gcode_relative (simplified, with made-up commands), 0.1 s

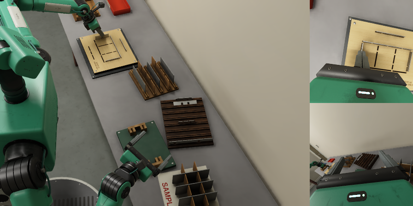R 491 -153 291, 68 72 -10, 66 -67 -33, 110. L 323 781 54, 40 11 -91, 25 -97 0, 0. Base. Camera 380 -934 1399, 9 66 -75, 99 -13 1

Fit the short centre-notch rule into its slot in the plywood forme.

T2 G91 G1 X0.1 Y1.1 Z0.1 A0.0 B0.0 C0.0 S0.0
